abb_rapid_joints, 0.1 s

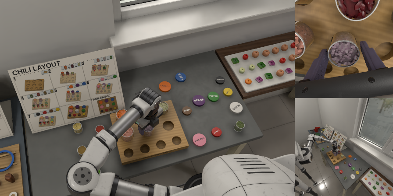R joints -67 100 88 126 81 86 99, 627 26 66, 0 0 -100, 38 -93 0, 62. Torso joints 567. Base. Camera 109 241 1165, 50 -20 -84, -33 -94 3
MoveAbsJ [-67.2,99.8,88.1,125.8,80.9,86.0,99.4], vmax, fine, tool0;
g_MoveTo 61.5;
Set_torso [567.0];
Set_base [0.0,0.0,0.0];

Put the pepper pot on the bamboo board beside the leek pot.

MoveAbsJ [-67.3,100.1,87.5,125.7,80.3,86.3,99.5], vmax, fine, tool0;
g_MoveTo 66.5;
Set_base [-0.1,0.2,0.0];
